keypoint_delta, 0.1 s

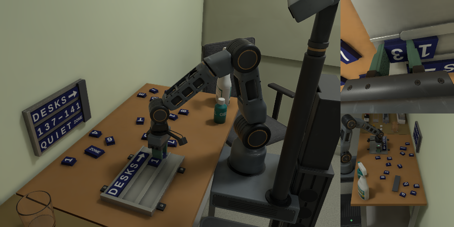R -42 665 864, 0 100 0, -37 0 -93, 33. Base. Camera 690, 0 49 87, 100 0 0

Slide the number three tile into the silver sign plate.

R492501478496500491502500507 B500500500
